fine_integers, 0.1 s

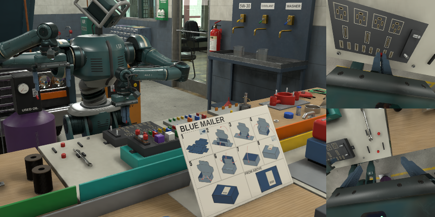R 336 -338 1125, 1 0 -100, -2 -100 0, 110. L 340 -29 926, 0 1 -100, -2 -100 -1, 4. Base. Camera 1672 -718 1431, -79 53 -29, 56 83 0
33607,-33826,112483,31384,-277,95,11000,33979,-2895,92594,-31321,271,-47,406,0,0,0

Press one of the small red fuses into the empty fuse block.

33599,-33815,112469,31393,-276,96,11000,33950,-6070,91894,-31381,283,-96,0,-1,-14,0
